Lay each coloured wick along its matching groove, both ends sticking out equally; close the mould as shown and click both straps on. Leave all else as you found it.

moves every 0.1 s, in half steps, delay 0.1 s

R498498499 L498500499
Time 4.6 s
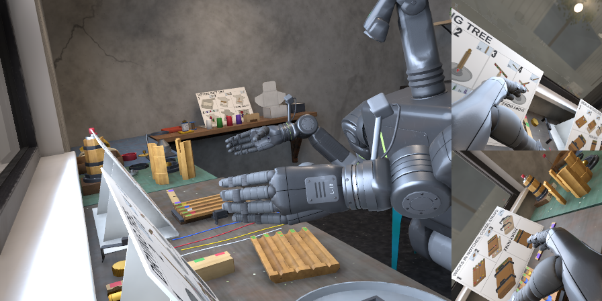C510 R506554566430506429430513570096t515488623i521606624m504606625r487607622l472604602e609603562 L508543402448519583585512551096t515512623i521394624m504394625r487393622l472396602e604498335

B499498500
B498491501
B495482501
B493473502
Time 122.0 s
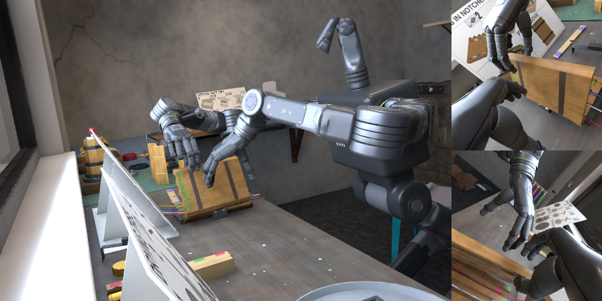C510 R469561524512595471536469412036t515521624i523572625m506573626r490540567l479539560e500546613 L495570513503598520599499489096t515509624i521398625m504397626r487397621l472398604e569536441

R511498505 L494534495508466503500
R511498505 L491534499509468501500
R511498505 L489532505507474500500
R511498505 L489530509506478502500
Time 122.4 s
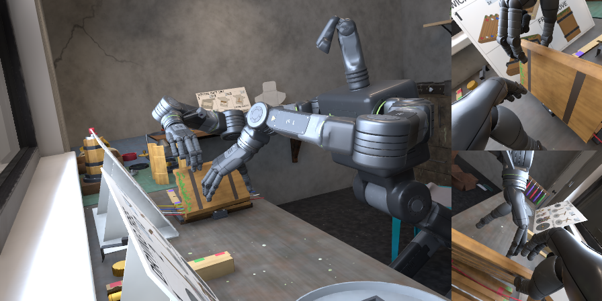C510 R470561524511595471536469412036t515521624i523572625m506573626r490540567l479539560e500546614 L492577512496596526599501513096t515509624i521398625m504397626r487397621l472398604e569541441

R511498505 L487526515505480504500
R511496505 L484528518504480501500
R511496505 L484530518504480501500
R511498505t501501501 L484530518504482501500e476514520
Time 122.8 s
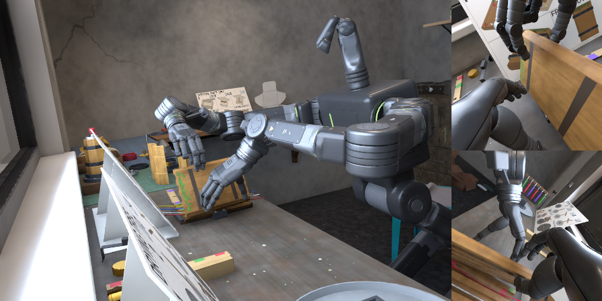C510 R472561525511595471536469412036t515521624i523572625m506573626r490540567l479539560e500547617 L489584514491595529596501529096t515509624i521398625m504397626r487397621l472398604e565545444

L487524515503486502500
L491516513503488502500
L496510505
Rt500500499
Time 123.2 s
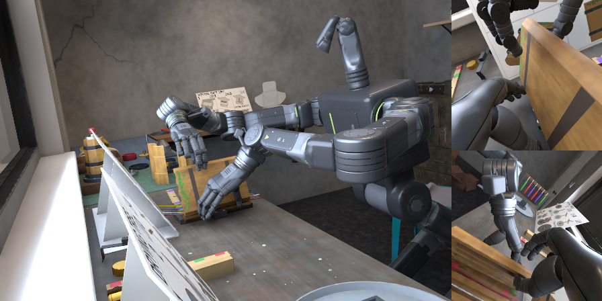C510 R473561526511595471536469412036t516522625i523572625m506573626r490540567l479539560e500547618 L486590517486594531592500540096t515509624i521398625m504397626r487397621l472398604e561548447

L502498501i501500500
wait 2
Rt499500500
L500496503
R503498502
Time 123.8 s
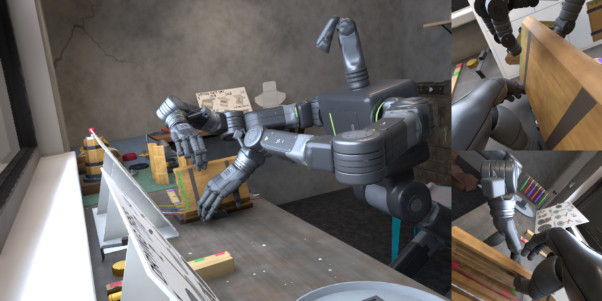C510 R473561526512595471536469412036t515521624i523572625m506573626r490540567l479539560e500547618 L485590517486594531591500540096t515508624i521398625m504397626r487397621l472398604e561548447

hold
Rt500501500
hold
L502498501
R499500509497500500500t500495500i500506501m500506500
R496506519492502501500t500487499i500512500m500511499
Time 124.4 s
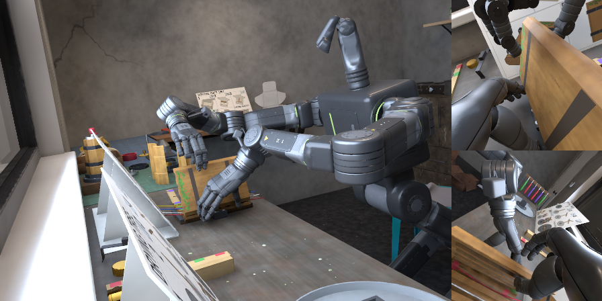C510 R473561526511595471536469412039t515520624i523574625m506574626r490540567l479539560e500548619 L485590518486594531591500540096t515508624i521398625m504397626r487397621l472398604e560548447

R491514533485502504500t500484500i500515500m500514500e502524541 L500498503
R488522543484500505500t500488500m500510500
R487532548484498505500t500493500
R489538542482498504500 L502498501
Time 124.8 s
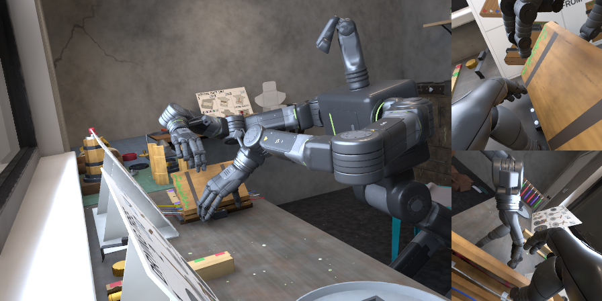C510 R471565533508592462536461415069t515504624i523588625m506588625r490540567l479539560e501552626 L485590518486594531592500540096t515508624i521398625m504397626r487397621l472398604e560548448

R491540536482498504500t501499500
R494540528485498504500t501501500
R499536519488498503500t501502500 L502498501
R501532513490500503500t500503500
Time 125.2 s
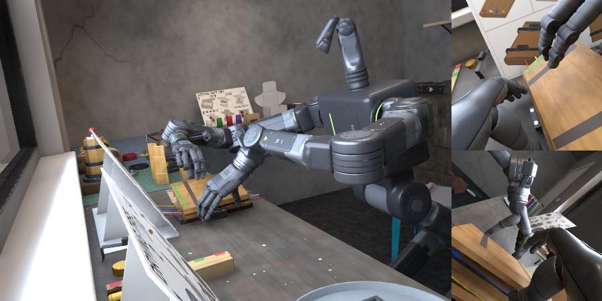C510 R469575540506586450539452422072t515502624i523588625m506588625r490540567l479539560e505564635 L485590518486594531592500540096t515508624i521398625m504397626r487397621l472398604e560548448

R500528510493500502500t500503500
R500524510494498501500t500504500 L502498501
R499522512
R499518512499500502500t500504500e502504507
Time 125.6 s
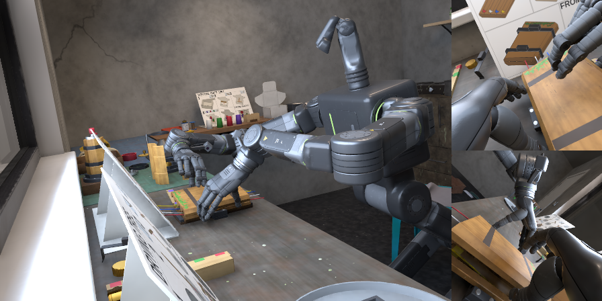C510 R468581542506584446540449424069t516504624i523588625m506588625r490540567l479539560e507569637 L485590518486594531591501540096t515508624i521398625m504397626r487397621l472398604e560548448

R497514510
R499512509 L503498502
R500512507t499503501
R500510507
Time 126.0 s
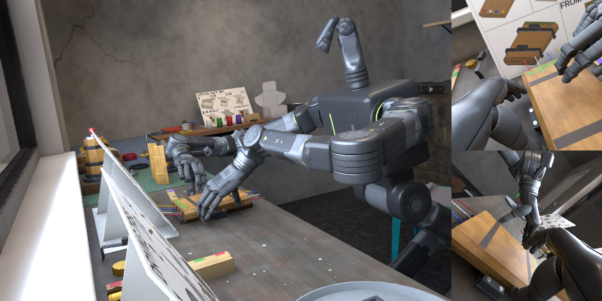C510 R467584544505584446540449424068t515506624i523588625m506588625r490540567l479539560e507569638 L485590519486594531591501540096t515508624i521397625m504397626r487397621l472398604e560548448

R499506509 L502498501i500501500
R497498510t500499500
R501490508
R510484507 L502498501
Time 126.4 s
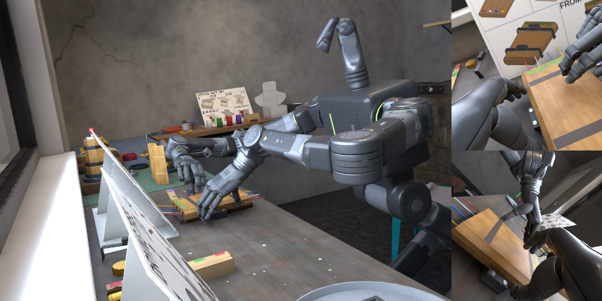C510 R467585546505584446540449424067t515507625i523588625m506588625r490540567l479539560e508570639 L485590519486594531591500541096t515508624i521398625m504397626r487397621l472398604e560548448

R521484508t500499500 L500498503
R533492512
R538500513
R532500511
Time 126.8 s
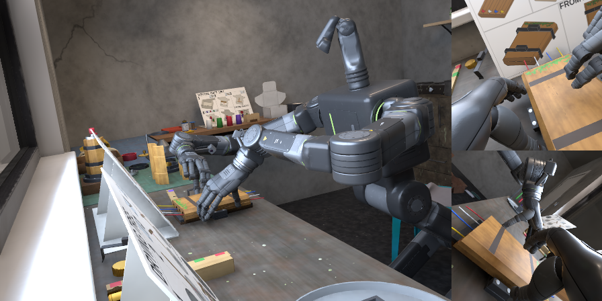C510 R472583548505584446540449424068t515506625i523588625m506588625r490540567l479539560e509570643 L485590519486594531591501540096t515508624i521398625m504397626r487397621l472398604e560548448

R521500505 L502498501
R511498498 L500498503
R506498495 Li501502501
R506498492 L501498506i501503501
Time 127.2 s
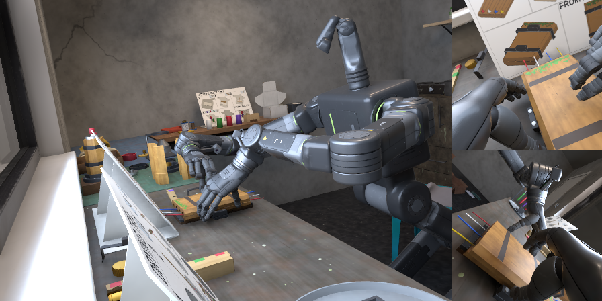C510 R475584549505584446540449424068t515506625i523588625m506588625r490540567l479539560e511571647 L485590519486594531591500540096t515508624i521398625m504397626r487397621l472398604e559548448

R506498492 L501498506500498500500i501504501
R506496492 Li501504501
R505498494 L501500506i501504501
R504498495 Lt502500500i501504501
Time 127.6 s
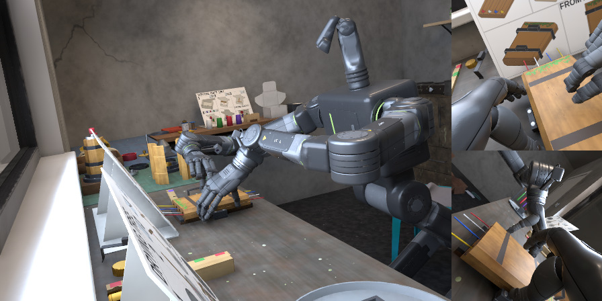C510 R476584547505584446540449424071t515503624i523588625m506588625r490540567l479539560e511571646 L484590519485594531591501542095t514509624i520400626m504397626r487397621l472398604e559548449

Rt500504500 Li502505502
Lt503500500
Rt500505500 Li502505501
R502498501t500506500 Lt504499500
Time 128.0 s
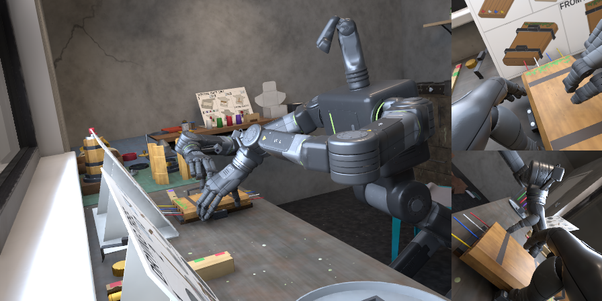C510 R476584547505584447540449424071t515502624i523588625m506588625r490540567l479539560e511571646 L484590520485594531591501542095t514509624i520401626m504397626r487397621l472398604e559548449

R501498508e501494506 L502498504501502498500i503503501
R507498515t500506500 Lt504498500i503501500
R517498517 Lt504497501
R527498520 Lt504496501
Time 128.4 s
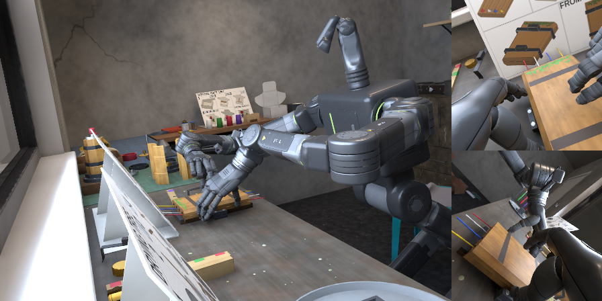C510 R477584549505584446540449424066t515507624i523588625m506588625r490540567l479539560e511570647 L484590519486594531591500541093t515508623i521403627m504397626r487397621l472398604e559548449

R537498520t500499500 Li502498500
R540498517t500497500 Li502496499
R535498510 Li503495499
R523498502 Li503494499
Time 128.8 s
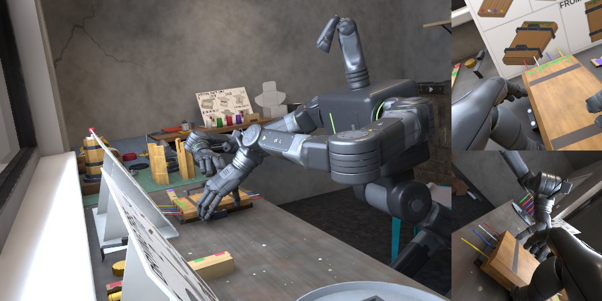C510 R484584552505584446540449424067t515507624i523588625m506588625r490540567l479539560e515571654 L485590519486594531591500541091t515506624i521403627m504397626r487397621l472398604e559548449

R512498497 Li503494498
R508498493 Li503494498
R506498495 L500498507
R505498496 L500498507i502493498
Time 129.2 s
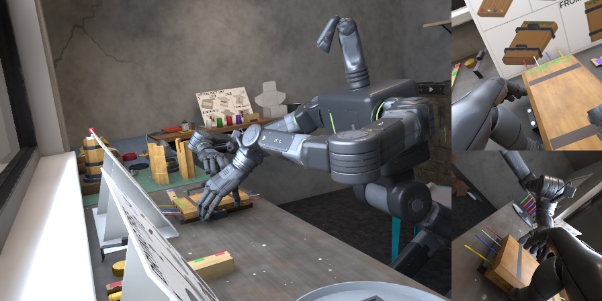C510 R487583552505584446540449424069t515504624i523588625m506588625r490540567l479539560e516571655 L485590519486594531591500541091t515506624i521401626m504397626r487397621l472398604e559548449

hold
Rt501503501 Li503493498
hold
Rt501504501 Lt505499500
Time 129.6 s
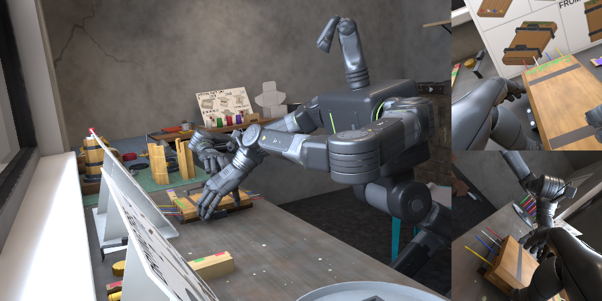C510 R487583551505584446540449424071t515503624i523588625m506588625r490540567l479539560e516571655 L485590520486594531591500541094t514506624i521395625m504397626r487397621l472398604e559548449

Rt501505501 Li502499500
Rt501505500 Lt506499501
Rt501506500 Lt506499501i502501501
R500496503 L502498501
R496490512 L504494495t507500500i502502501
R494470518t500506500 L507486490
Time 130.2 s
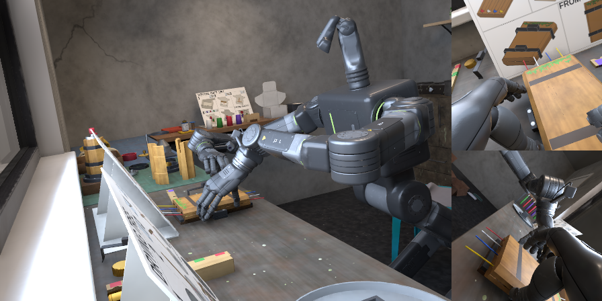C510 R486583552505584446540449424067t516506625i523588625m506588625r490540567l479539560e516571656 L485590519486594531591500541093t516505624i523396625m504397626r487397621l472398604e559548449

R494446518t500502500e492472507 L507476490i500501500
R495434521502504497500t499498500 L507464490i498501500
R493436527504512491500t499497500 L507450488t497502500
R492450529508520486500 L503444480497502500500t495503500e509466491
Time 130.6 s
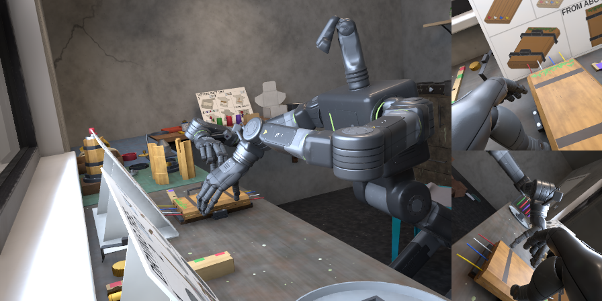C510 R485572556505585447537449422066t515508625i523588625m506588625r490540567l479539560e515566657 L486585517486594531591500541093t520505624i522398625m504397626r487397621l472398604e560546447

R490470530510526483500t500498500 L496448468496504499500
R492484529511530481500 L487458453492506497500
R492488529511530478500 L478470442490508497500t499500500
R492490529511530478500 L473482438488510496500
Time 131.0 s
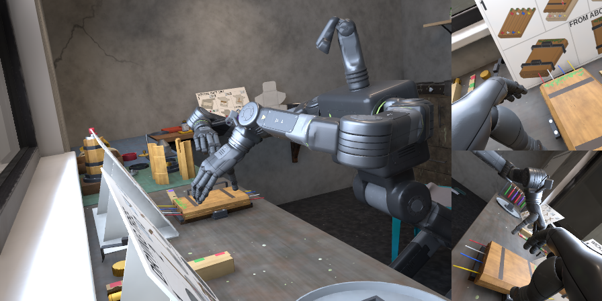C510 R483567563507588452514452414068t515506625i523588625m506588625r490540567l479539560e517561663 L483575509488595527593501538096t516508624i521398625m504397626r487397621l472398604e563540445

R490490530513530479500e517472527 L471488434488510496500
R492488529511528481500e516470526 L468488435487510498500
R493490530511528481500 L464488437486510499500
R492492529513530479500 L457492444485510497500
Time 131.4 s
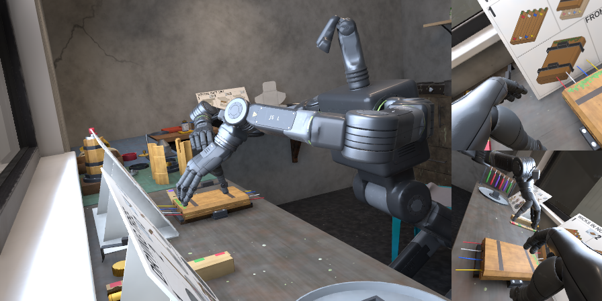C510 R480565571512590458485460410068t515505625i523588625m506588625r490540567l479539560e522554671 L475573494493598518596502529095t515508624i521398625m504397626r487397621l472398604e565538444

R489488529511530481500 L447492454485510497500
R490490530511528481500 L442494460485510497500e467488528
R492488531511528481500 L439496465485512497500e462488535
R493490530513530479500 L436494466487512498500e458492541
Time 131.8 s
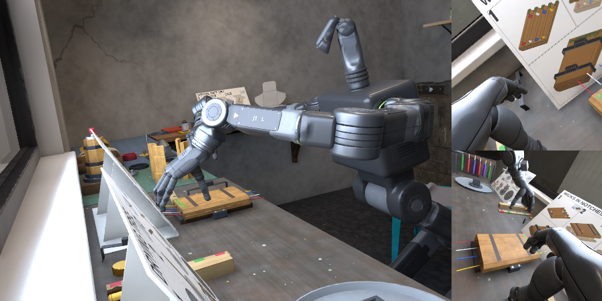C510 R478564576516591462463470412068t515505625i523588625m506588625r490540567l479539560e524551673 L465572485497600509597501522095t515508624i521398625m504397626r487397621l472398604e560536448

R492490529513530479500 L436496468487510498500
R492488529511528481500 L439498468486510499500
R490490530511528481500 L439498468484510498500
R492490529511528481500 L444498472487508498500
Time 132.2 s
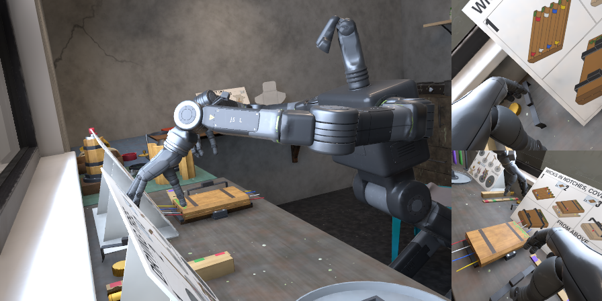C510 R476562583522591466441485421068t515505625i523588625m506588625r490540567l479539560e526547676 L451571478500600499599500514095t515508624i521398625m504397626r487397621l472398604e551535457

R491490526510526483500 L453496476488508499500
R495492521508522486500 L467498481493506500500
R498494513507514490500 L479498487494504501500
R501494506505506494500 L490498493
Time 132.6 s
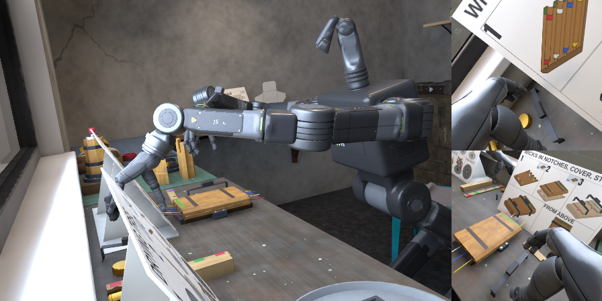C510 R474561589528590467426498433068t515505625i523588625m506588625r490540567l479539560e527545677 L441571473501600492600499508095t515508624i521398625m504397626r487397621l472398604e542534472

hold
hold
R503498500
hold
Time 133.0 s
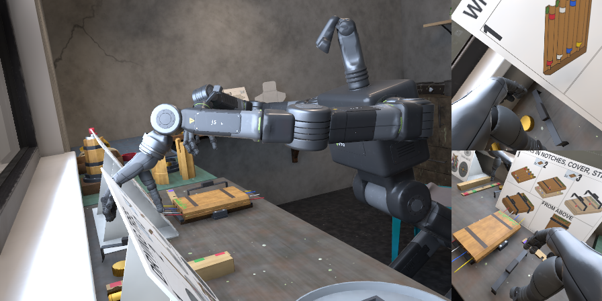C510 R474560589529590468426500433068t515505625i523588625m506588625r490540567l479539560e527545676 L440571473501600491600500508095t515508624i521398625m504397626r487397621l472398604e541534472

hold
hold
R502498497 L505498496
hold
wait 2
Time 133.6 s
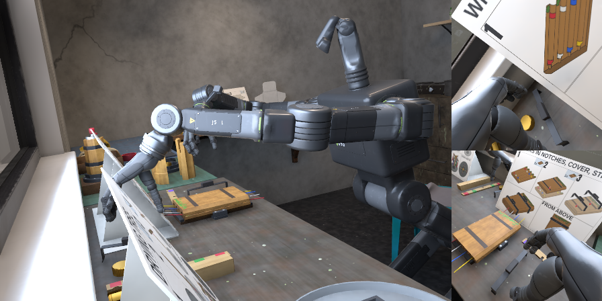C510 R474560589529590468426500433068t515505625i523588625m506588625r490540567l479539560e526545676 L440571472501600491600500508095t515508624i521398625m504397626r487397621l472398604e542534472

hold
Lt500501500i499499500m500507500r500502501
Lt500502500i497498500m500529494r500521500l501508504
Lt500503499i495498499m501551472r501551484l504535504
Lt500503499i495498499m502546456r502556458l507559484
Li498498499m501525463r502534451l506551457
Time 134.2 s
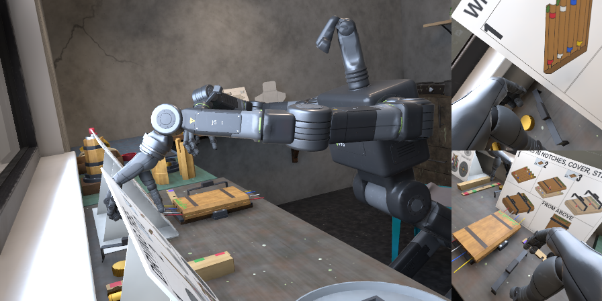C510 R474560589529590468426500433068t515505625i523588625m506588625r490540567l479539560e526545676 L440571472501600491600500508081t515510624i518397625m505431616r487425619l474413609e542534472

Li498498499m501507478r501511465l502522456
Lm501502493l500501474
Lm500501495r501500495l500499493
Lr501500498l501500498
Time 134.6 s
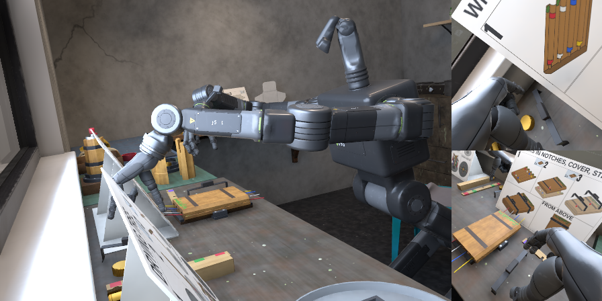C510 R474560589529590468426500433068t515505625i523588625m506588625r490540567l479539560e526545676 L440571472501600491600500508072t515512623i515395624m506456577r490460568l478461563e542534472

Ll501500498
Lr500500499
hold
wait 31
L494514498t500492502i500508502
